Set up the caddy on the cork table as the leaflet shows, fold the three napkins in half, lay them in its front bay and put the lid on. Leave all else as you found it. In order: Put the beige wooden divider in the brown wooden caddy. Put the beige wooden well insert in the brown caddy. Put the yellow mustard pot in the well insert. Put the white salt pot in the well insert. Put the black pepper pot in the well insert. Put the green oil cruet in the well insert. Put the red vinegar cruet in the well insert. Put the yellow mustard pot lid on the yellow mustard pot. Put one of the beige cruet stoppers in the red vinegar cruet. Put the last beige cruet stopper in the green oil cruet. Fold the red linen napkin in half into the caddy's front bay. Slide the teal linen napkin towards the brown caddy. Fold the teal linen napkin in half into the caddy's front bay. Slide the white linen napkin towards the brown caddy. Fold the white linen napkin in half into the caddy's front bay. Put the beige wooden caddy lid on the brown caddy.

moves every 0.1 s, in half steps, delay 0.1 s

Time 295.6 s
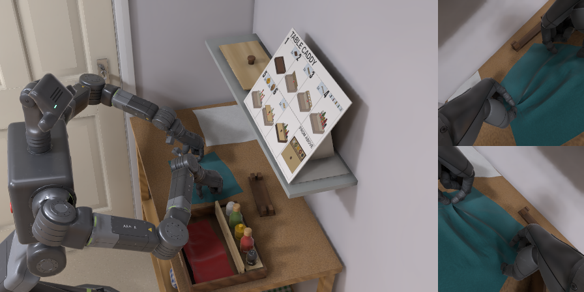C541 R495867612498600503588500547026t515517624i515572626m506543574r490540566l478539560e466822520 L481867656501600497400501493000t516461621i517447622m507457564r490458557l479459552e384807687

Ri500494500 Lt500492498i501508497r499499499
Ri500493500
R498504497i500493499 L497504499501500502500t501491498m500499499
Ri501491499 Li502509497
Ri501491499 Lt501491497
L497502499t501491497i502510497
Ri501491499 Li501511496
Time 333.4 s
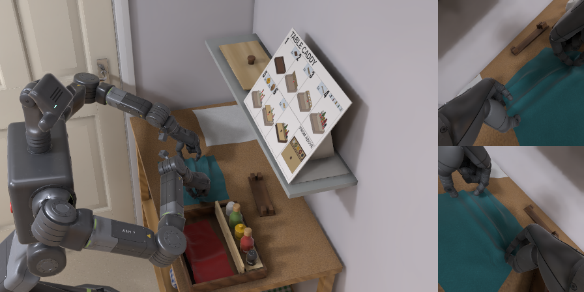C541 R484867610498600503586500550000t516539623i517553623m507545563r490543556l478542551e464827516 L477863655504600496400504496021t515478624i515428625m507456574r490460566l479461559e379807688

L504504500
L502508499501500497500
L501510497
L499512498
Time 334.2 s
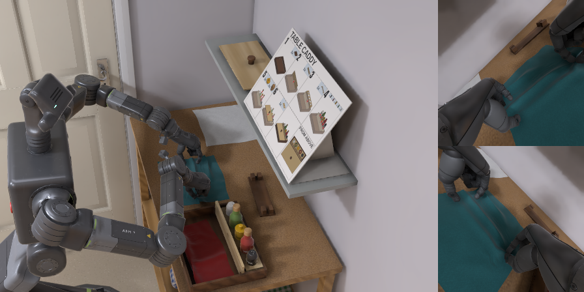C541 R484867610498600503586500550000t516539623i517553623m507545563r490543556l478542551e464827516 L478866655505600497400505496021t515478624i515428625m507456574r490460566l479461559e380808688

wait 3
L499500498
L499502498
hold
L499504498
L502504499
L504502500
L508502502
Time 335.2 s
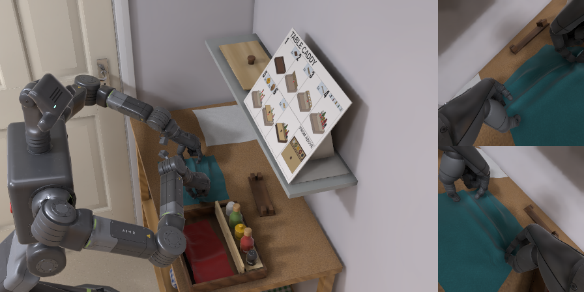C541 R484867610498600503586500550000t516539623i517553623m507545563r490543556l478542551e464827516 L478866655505600496400505496022t515479624i515428625m507456574r490460566l479461559e380809687

L511502503
L514502503502500499500t499497500
L514502503
L511500503t498494500
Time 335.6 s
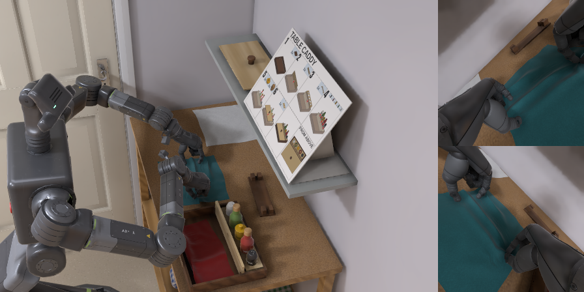C541 R484867610498600503586500550000t516539623i517553623m507545563r490543556l478542551e464827516 L480866656505600497400505496026t516483625i515428625m507456574r490460566l479461559e382809687

L507500500t498492500
hold
Lt499493499
hold
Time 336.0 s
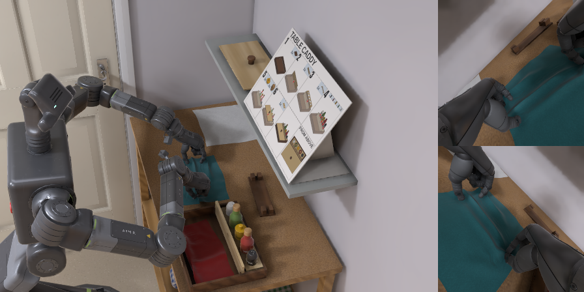C541 R484867610498600503586500550000t516539623i517553623m507545563r490543556l478542551e464827516 L481866656505600497400505496022t515479625i515428625m507456574r490460566l479461559e383809687

hold
hold
L499500498500500500500t501494500i500504500
L499502498498500504500t501495500i500505500
L499502498498500508500t501495500i500505500
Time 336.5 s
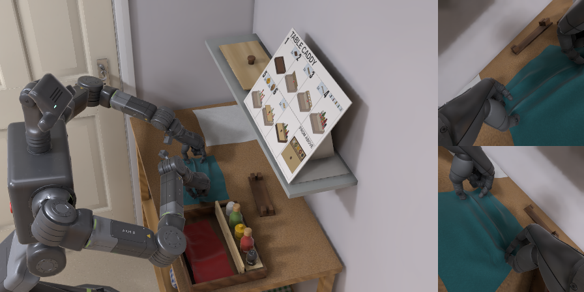C541 R484867610498600503586500550000t516539623i517553623m507545563r490543556l478542551e464827516 L481866656505600497400505496019t514477625i515429625m507456574r490460566l479461559e383809687

Lt501493500i500505500
L500500496i500505500
Lt501498499i500505500
L499498498i500505500
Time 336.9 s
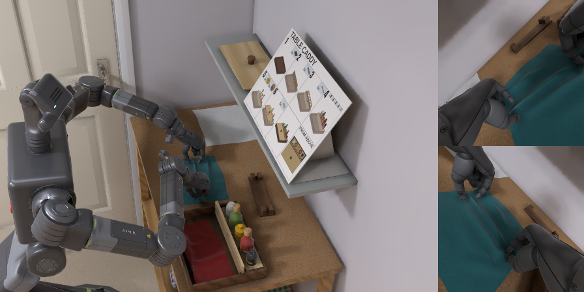C541 R484867610498600503586500550000t516539623i517553623m507545563r490543556l478542551e464827516 L481866656501600496400501496013t514474625i515436625m507456574r490460566l479461559e384809687

Li500505500
L499498498i500505500
Li501506500
L498500497i501506500
